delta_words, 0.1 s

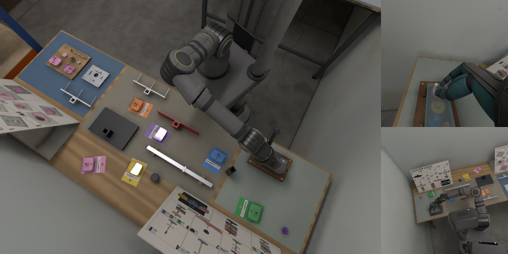R 312 780 123, 43 87 23, 49 -1 -87, 5, tips 13 26 105, 13 51 105, 5 37 63. Base. Camera 1640, -2 95 32, 100 2 0

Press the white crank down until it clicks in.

R down 15 away 2 tipleft 1 open 1t500500499i499501500m500500500 B500500500
